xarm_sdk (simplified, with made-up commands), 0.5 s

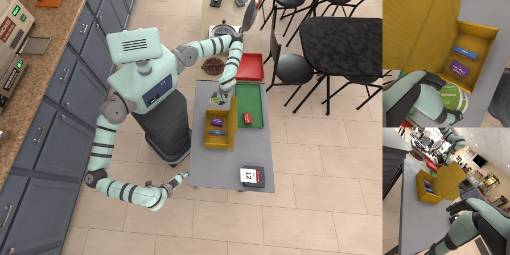R 474 -224 239, 2 17 -98, 9 98 18, 81, tips 13 -10 103, 18 89 104, 3 90 105. L 282 258 218, -61 -22 -76, -71 -29 65, 48, tips 13 -10 105, 18 -71 106, 3 -70 105. Base. Camera 600 -229 1171, -29 25 -93, 70 71 -3
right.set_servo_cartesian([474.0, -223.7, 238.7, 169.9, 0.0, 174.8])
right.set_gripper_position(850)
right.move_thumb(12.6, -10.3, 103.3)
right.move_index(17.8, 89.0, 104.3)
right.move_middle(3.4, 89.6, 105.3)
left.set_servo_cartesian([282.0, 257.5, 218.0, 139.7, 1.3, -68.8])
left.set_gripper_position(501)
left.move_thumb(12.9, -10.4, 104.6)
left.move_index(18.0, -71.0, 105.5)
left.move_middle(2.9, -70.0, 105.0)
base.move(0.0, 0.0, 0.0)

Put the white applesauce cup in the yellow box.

right.set_servo_cartesian([473.7, -224.2, 238.6, 169.9, -0.1, 174.8])
left.set_servo_cartesian([349.7, 169.1, 132.4, 156.4, -1.0, -62.0])
left.set_gripper_position(345)
left.move_thumb(13.3, -21.1, 103.4)
left.move_index(17.6, -62.7, 105.3)
left.move_middle(3.1, -66.0, 104.4)
base.move(0.2, 0.0, 0.0)
